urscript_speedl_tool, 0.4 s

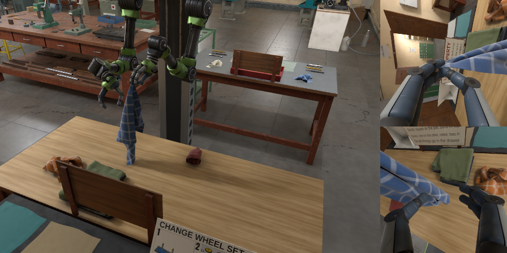R -384 720 1351, 13 68 -72, -99 17 -1, 60, tips 0 -39 146, 12 38 147, -12 38 147. L -247 571 1299, -48 34 -81, 13 94 32, 0, tips 0 0 143, 12 -6 149, -12 -2 146. Base. Camera 1832, 2 53 85, 100 -3 0

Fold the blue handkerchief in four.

speedl(in_tool([-0.003, 0.012, -0.059, 0.00, 0.00, 0.00]), a=5) # right
rq_move(132) # right
set_thumb([0.000, 0.000, 0.000]) # right
set_index([0.000, 0.000, 0.000]) # right
set_middle([0.000, 0.000, 0.000]) # right
speedl(in_tool([0.000, 0.000, 0.000, 0.00, 0.00, 0.00]), a=5) # left
rq_move(255) # left
set_thumb([0.000, 0.000, 0.000]) # left
set_index([0.000, 0.000, 0.000]) # left
set_middle([0.000, 0.000, 0.000]) # left
set_base([0.000, 0.000, 0.000])
